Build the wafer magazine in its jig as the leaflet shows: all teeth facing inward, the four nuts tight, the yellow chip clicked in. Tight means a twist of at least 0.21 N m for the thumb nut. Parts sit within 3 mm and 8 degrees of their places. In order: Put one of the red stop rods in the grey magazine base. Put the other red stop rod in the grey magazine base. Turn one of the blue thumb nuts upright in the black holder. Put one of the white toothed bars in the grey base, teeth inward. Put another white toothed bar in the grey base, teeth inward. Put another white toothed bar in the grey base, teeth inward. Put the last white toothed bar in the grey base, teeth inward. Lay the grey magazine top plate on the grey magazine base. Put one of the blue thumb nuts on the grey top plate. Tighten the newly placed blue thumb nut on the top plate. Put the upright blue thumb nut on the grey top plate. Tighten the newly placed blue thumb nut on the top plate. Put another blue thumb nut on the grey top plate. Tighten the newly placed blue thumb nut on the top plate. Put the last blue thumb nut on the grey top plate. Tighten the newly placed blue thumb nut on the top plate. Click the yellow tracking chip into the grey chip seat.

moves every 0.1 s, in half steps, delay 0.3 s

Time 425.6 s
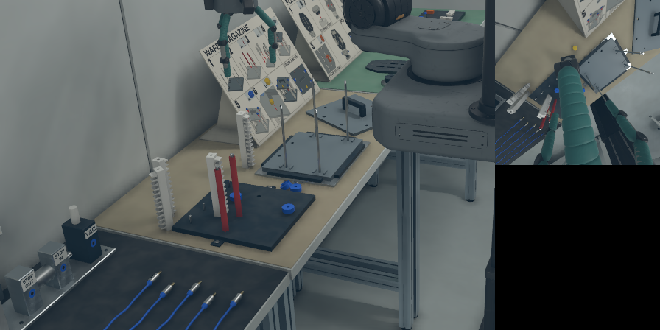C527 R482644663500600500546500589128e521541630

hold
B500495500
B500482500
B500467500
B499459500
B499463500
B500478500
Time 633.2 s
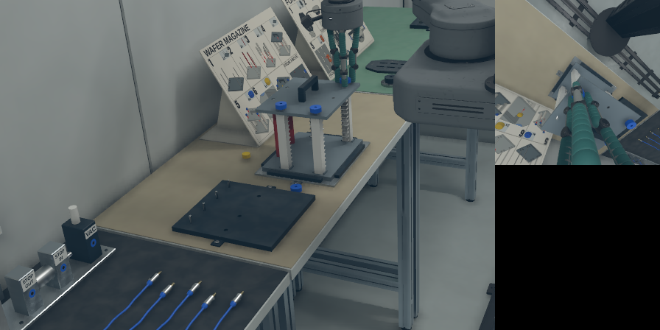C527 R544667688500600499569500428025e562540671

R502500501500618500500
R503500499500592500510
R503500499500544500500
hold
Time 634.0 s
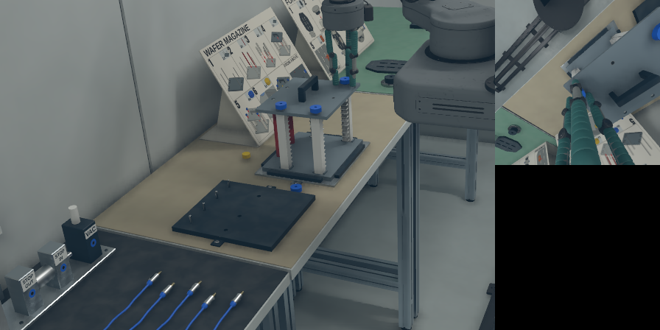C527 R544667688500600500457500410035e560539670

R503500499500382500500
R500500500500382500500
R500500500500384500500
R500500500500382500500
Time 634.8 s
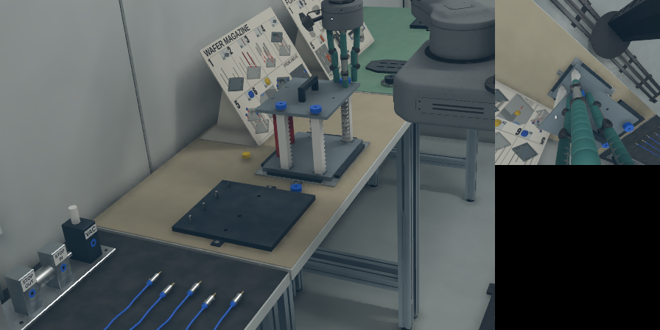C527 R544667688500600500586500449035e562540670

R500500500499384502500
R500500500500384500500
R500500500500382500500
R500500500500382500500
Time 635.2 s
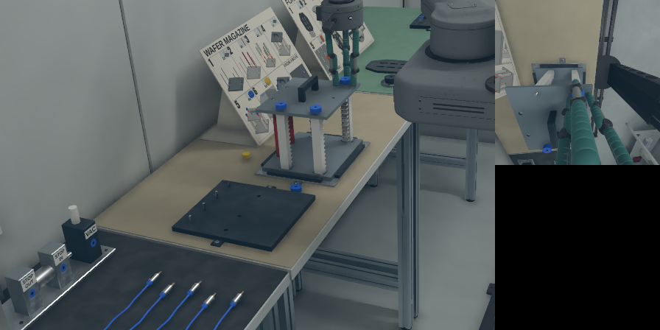C527 R544667688500600500593500536035e564541670

R499500502500382500500
R500500500500382500500
R500500500498382499500
R500500500500382500500
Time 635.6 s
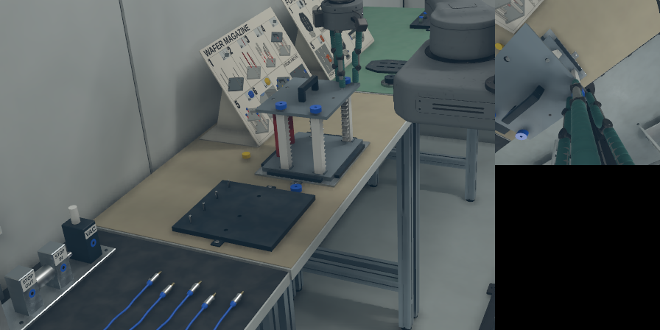C527 R544667688500600500531500595035e565541670

R499500502500382500500
R500500500500382500500
R500500500500382500500
R500500500500382500500
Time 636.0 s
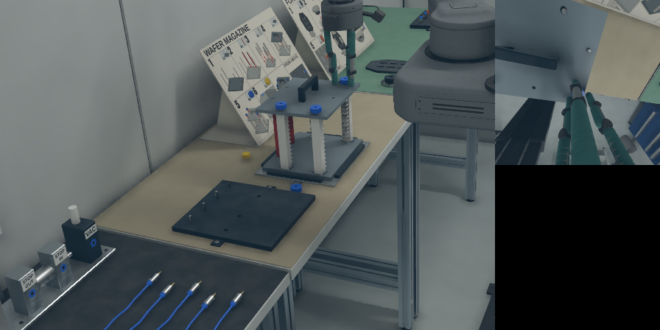C527 R544667688500600500445500583035e566542670

R500500500500382500500
R500500500500408500500
R500500500500456500500
hold
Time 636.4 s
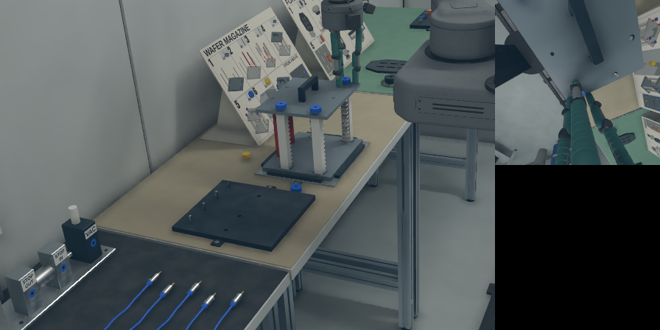C527 R544667688500600499400500510035e567542670

hold
R500500500500500500465
hold
hold
hold
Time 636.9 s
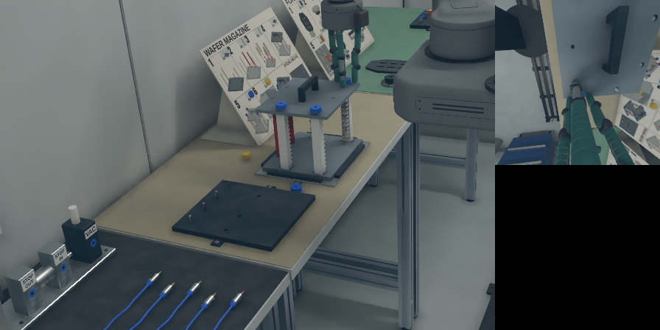C527 R544667688500600499402500479035e567543669

R500500500
hold
hold
hold
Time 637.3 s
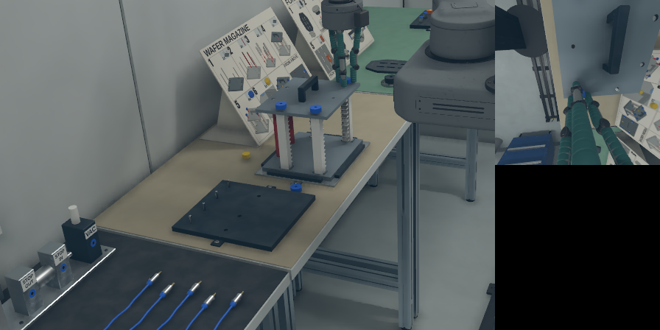C527 R544667688500600499402500479026e567543670

R500500500500510500500
R500500500500550500500
R500500500500592500500e506504499
R500500500500612500500
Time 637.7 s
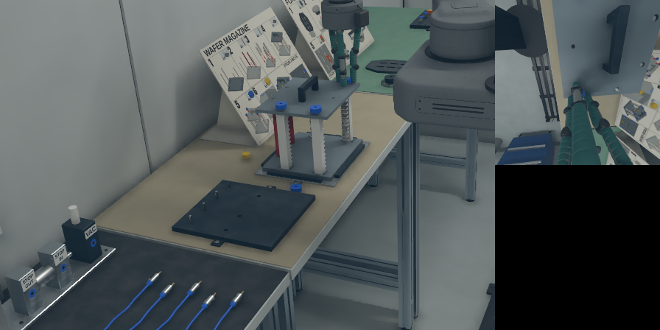C527 R544667688500600499402500479025e567543669

R500500500500616500500
R500500500500618500500
R500500500500616500500
R500500500500618500500
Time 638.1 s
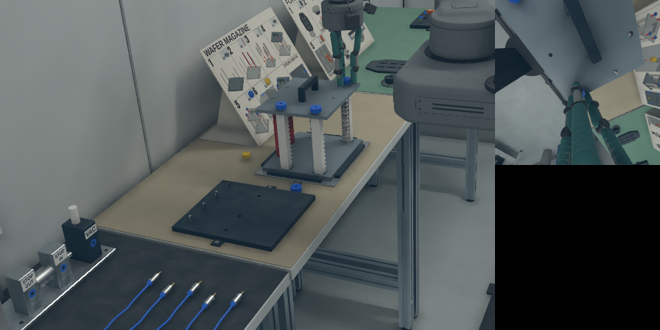C527 R544667688500600499407500536025e567543669

R499500502500616500500
R499500502500616500500
R499500502500618500500
R502500501500618500500
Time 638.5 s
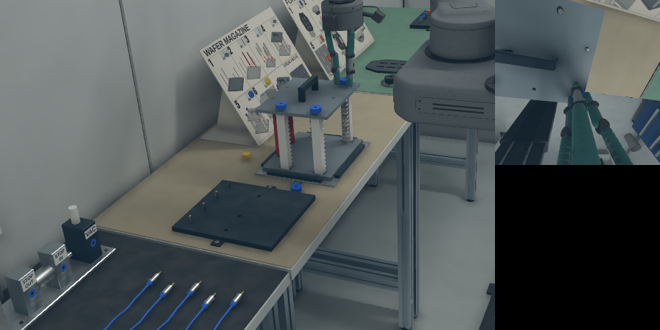C527 R544667688500600500468500595025e566542670

R502500501500616500500
R502500501500618500500
R502500501500616500500
R502500501500616500500
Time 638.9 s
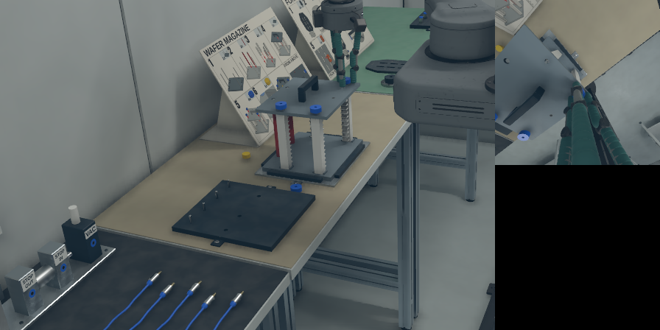C527 R544667688500600500553500585025e565541670

R502500501500618500500e500500500
R502500501500618500500
R503500499500614500500
R503500499500606500500
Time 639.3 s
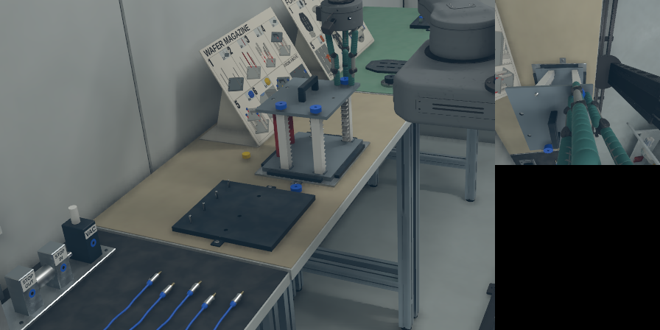C527 R544667688500600500599500513025e563541670

R503500499500596500500
R503500499500584500500
R503500499500572500500
R501500498500558500500
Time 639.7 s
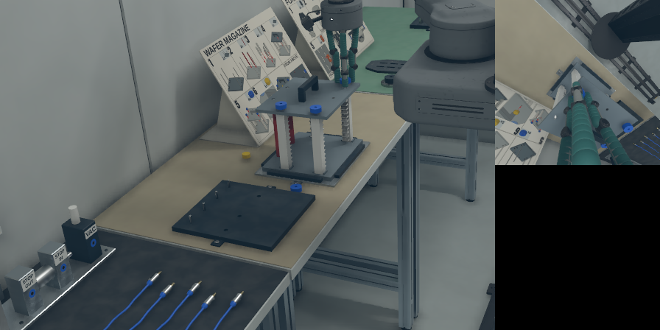C527 R544667689500600500576500435025e562540670

R501500498500546500500
R501500498500526500500
hold
hold
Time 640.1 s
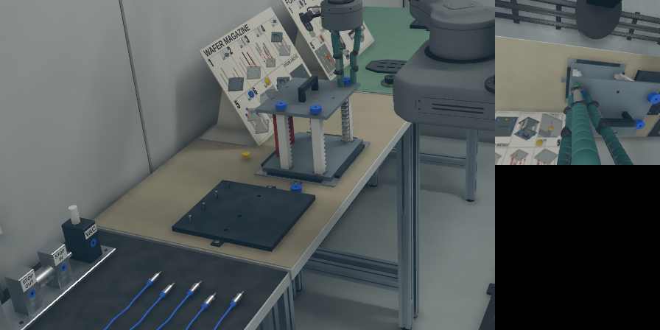C527 R544667689500600500531500405025e561540671

R501500498500518500500
R501500498500534500500
R501500498500536500500
R501500498498532499500
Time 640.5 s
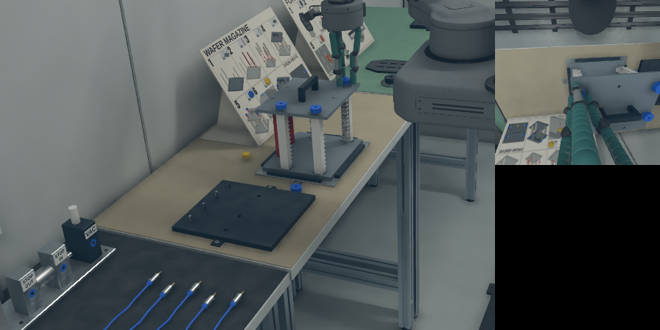C527 R544667689500600500521500402025e561540670

R500500500498522499500
R500500500500514500500
R500500500502510501500
R500500500500508500500
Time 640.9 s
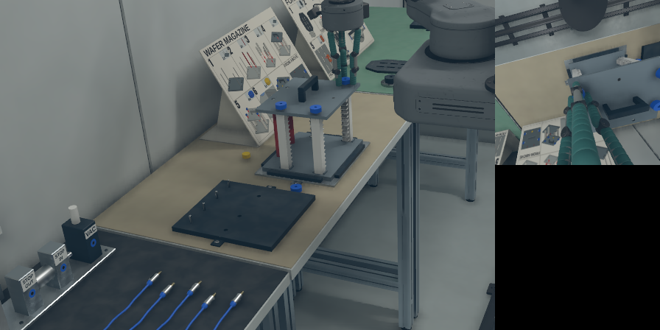C527 R544667688500600500499500400025e560540671

R500500500500508500500
R500500500500508500500
hold
hold
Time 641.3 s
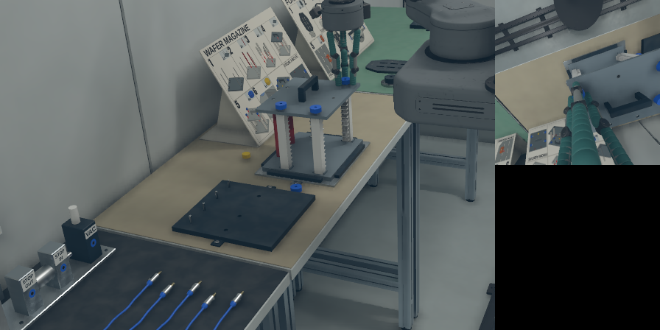C527 R544667688500600500492500400025e560540671

R499500502500504500515
hold
hold
R500500500500500500500
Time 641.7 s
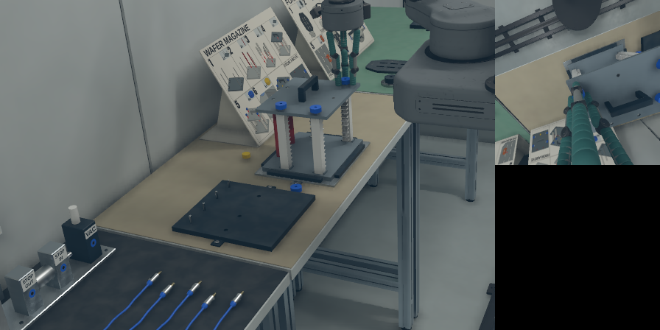C527 R544667688500600500490500401025e560540671

hold
hold
hold
hold
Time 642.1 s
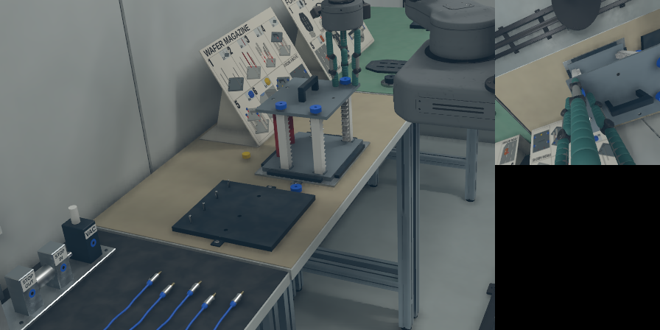C527 R544667689500600500489500401040e560540671

R500486500
R498468496500496500500
R485452476500478500500
R469444452501460498500
R454450430501450498500
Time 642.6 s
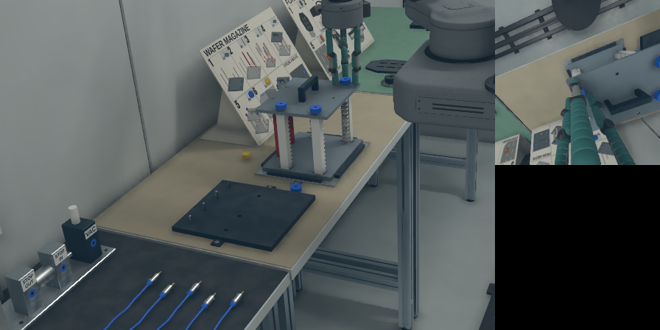C527 R544665689500600500489500401040e561539670

R442462416501448498497
R439474409499450497500e484488443
R439478406499452497500
R439484406498452499500
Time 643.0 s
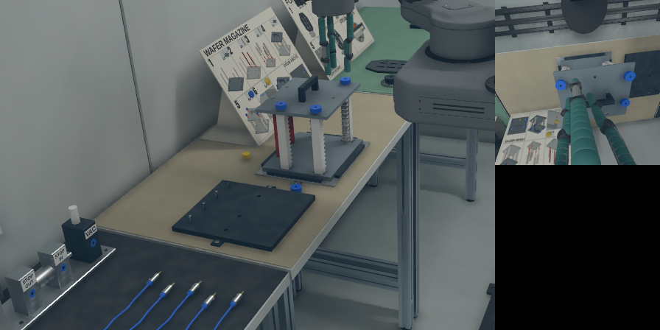C527 R536654677500600501519501402040e563532657

R439494406498450499500
R438510408498444499500
R442528413499440497500
R450552426499436497500
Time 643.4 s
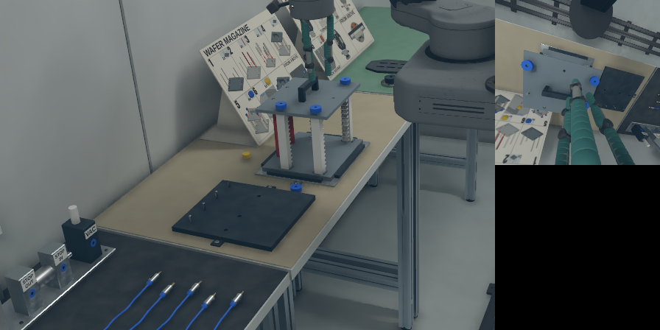C527 R523650657501600502553501415037e558530645

R459572438498436499500
R470590455498438499500
R479602470498440499500
R486608484498446499500
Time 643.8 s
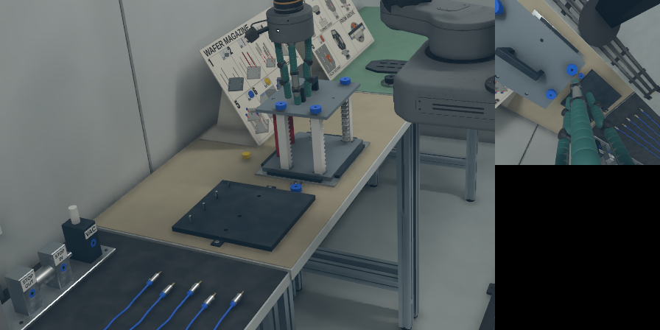C527 R512658640503600504585499448037e543533636

R494606494498452499500
R499596497497464501500
R503584499499478502500
R502574501499490502500
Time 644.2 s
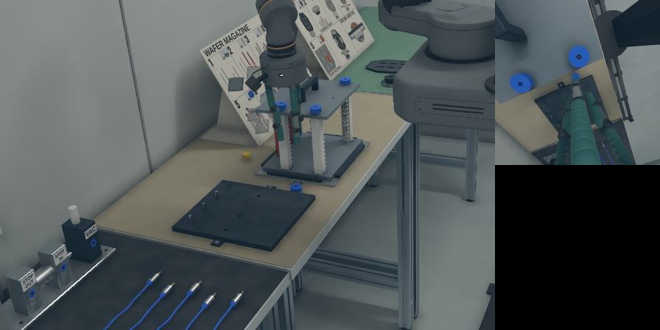C527 R507681634504600505599497488037e521547631

R500566500
R497552501
R499538502
R501518503
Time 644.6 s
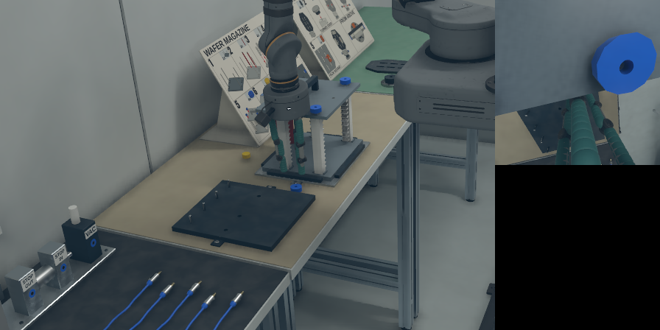C527 R508699634504600505600496503037e515565631

R502506501
hold
hold
R499504502499500502497
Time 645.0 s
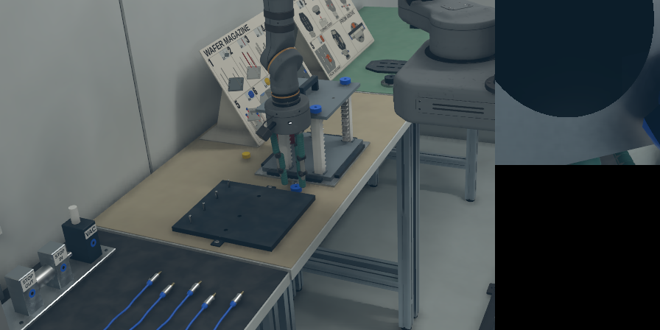C527 R507705634503600504600497503037e515573632

R501510503
R501516503
R500518500
R500518500
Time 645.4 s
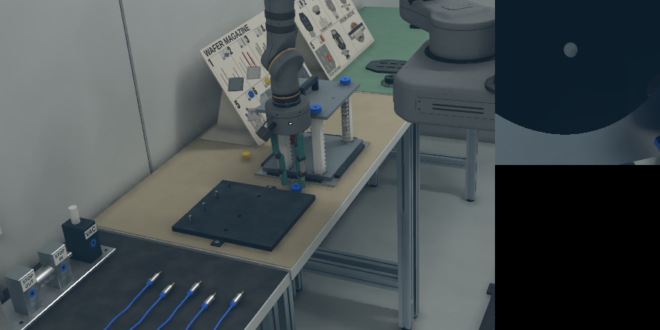C527 R507706634503600504600497503034e516574632

R500514500
R498508499
hold
hold
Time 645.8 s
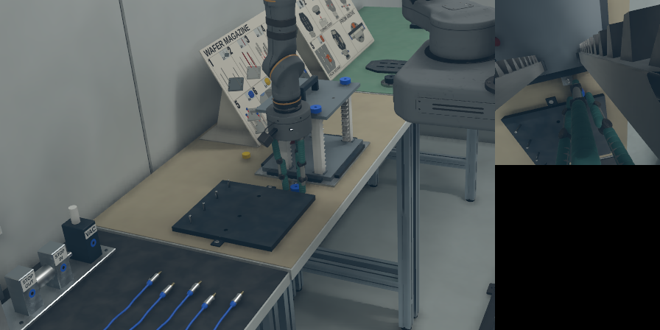C527 R508710634503600504600497503034e516578633

R500500500500500500466
hold
hold
hold
hold
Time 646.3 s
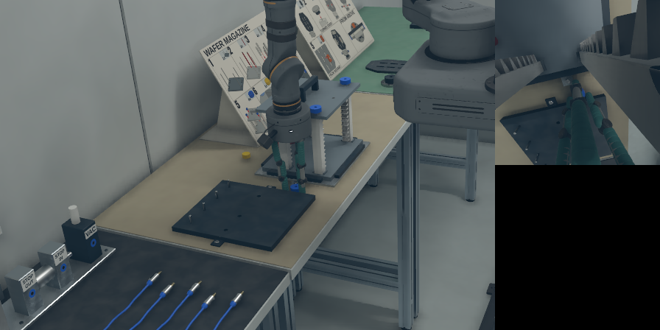C527 R507711634502600504600497503034e516579632

hold
hold
hold
hold
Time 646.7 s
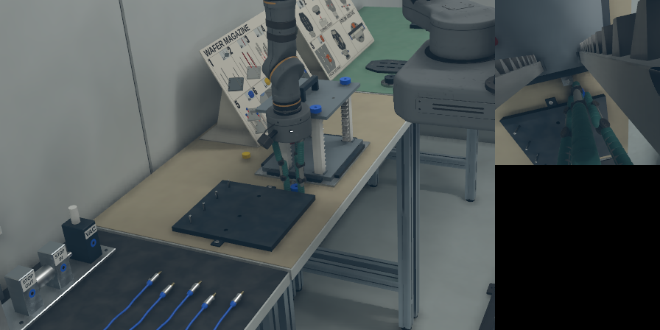C527 R507711634502600504600497503026e516579632

hold
R500486500
R500468500
R500442500
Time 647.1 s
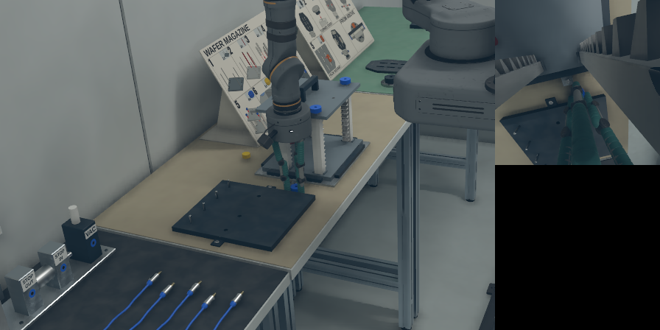C527 R507711634502600504600497503025e516579633

R501422498
R501412498501500498500
R500412500501498498500
R502412501501488498500
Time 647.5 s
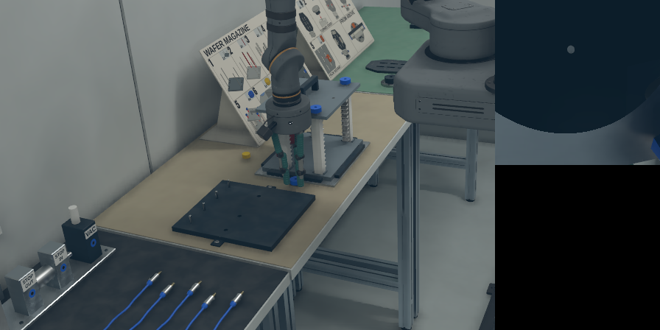C527 R507704634502600504600498503025e517572633

R502410504502476497500
R505418508500454496500
R508428514499434494500
R507432526499422494500e567456517
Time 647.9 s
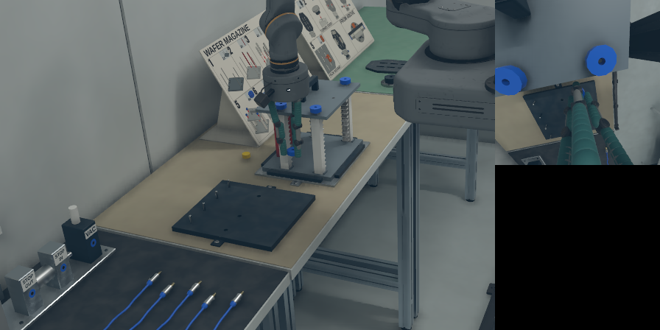C527 R507684634501600504600499507025e519552632

R510434540498414496500
R516440553497412498500
R517448563498410496500
R516456572498408496500
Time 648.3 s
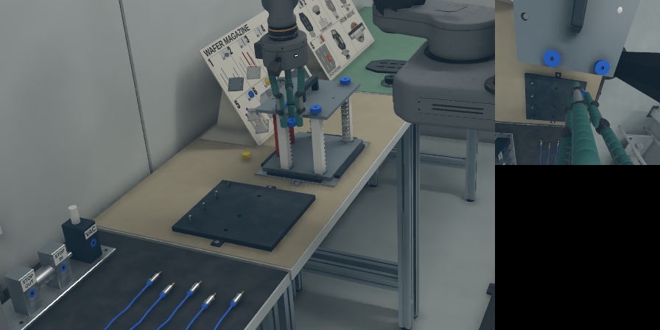C527 R508667637502600504587496549025e530539633

R519464581498408496500
R523470591499410497500
R524476596499410497500
R524484596499410497500
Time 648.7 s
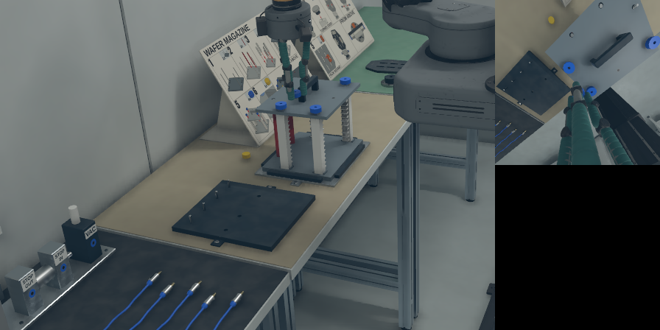C527 R512655650501600502537497593025e545534641

R524490596498410499500
R524496593500410500500
R522502588500410500500
R521512579500408500500
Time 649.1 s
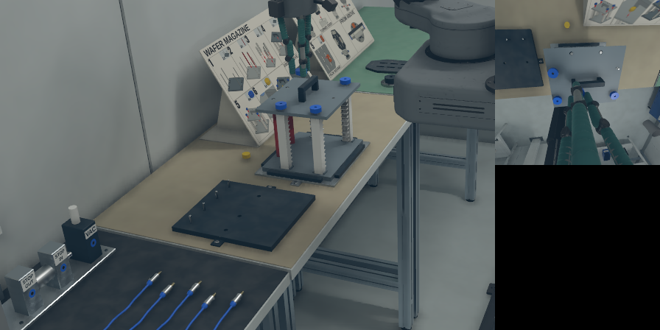C527 R517650670501600501471499596025e553534651

R517524570500410500500
R514536556502414501500
R509548541502418501500
R507546523502436501500
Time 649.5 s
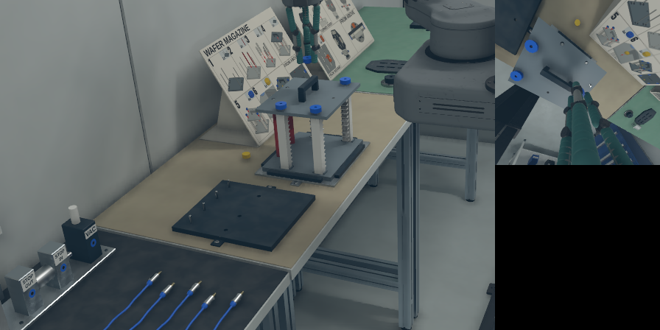C527 R522651689501600500417501555025e557538663

R502538508500462500500
R500524500500482500500
hold
hold
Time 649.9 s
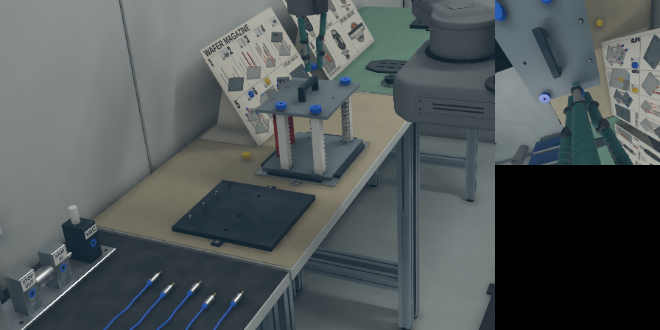C527 R524660698500600500400500500025e555544671

hold
hold
R500502500500496500500
R500506500500492500500
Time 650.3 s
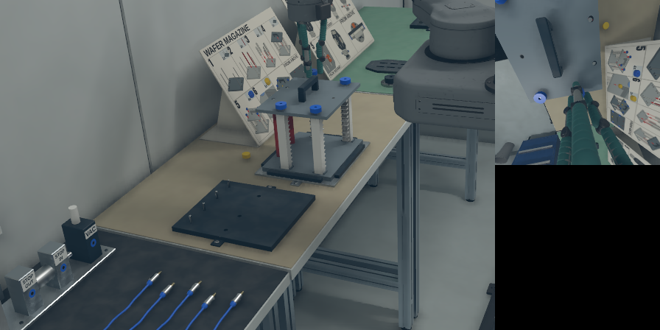C527 R524663698500600500400500492025e554546672

R500508500500492500500
R500508500500492500500
R500510500500494500500
R500510500
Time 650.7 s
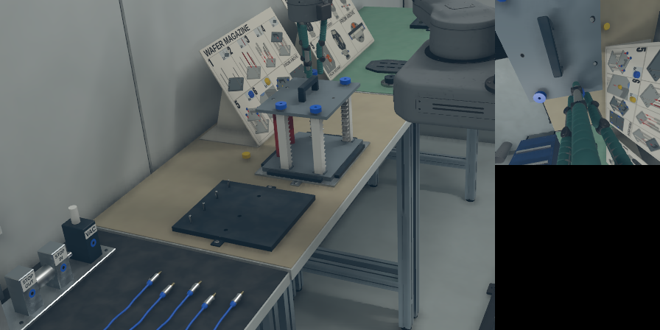C527 R524664698500600500401500489025e554546673

R500508500
hold
hold
hold
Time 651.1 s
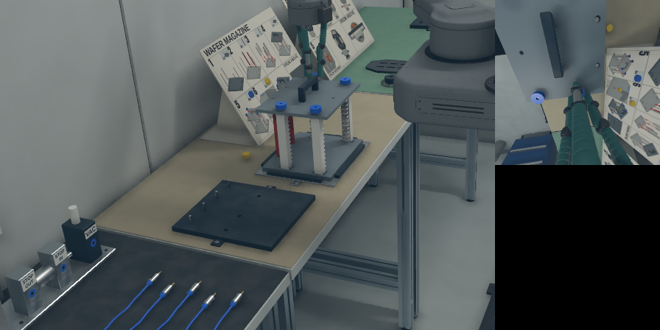C527 R524666699500600500401500485025e553547673

R500502500500508500500
R500502500500548500500
R500502500500592500500
R500502500500614500500
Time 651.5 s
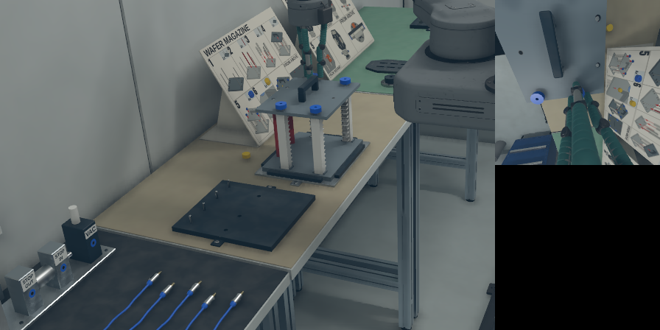C527 R524666699500600500401500486025e553547674

R500502500500620500500
R500502500500618500500
R500502500500620500500
R500502500500620500500
